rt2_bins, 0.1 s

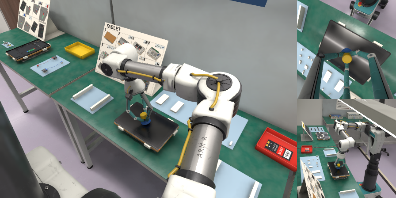R 494 146 878, 1 -30 -95, 4 95 -30, 7, tips 0 -10 198, 10 5 197, -8 6 197. Camera 40 -209 1529, 59 44 -68, 60 -80 0

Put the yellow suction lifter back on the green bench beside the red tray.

0 128 127 129 135 128 128 160 128 128 128 128 128 128 128 128 128
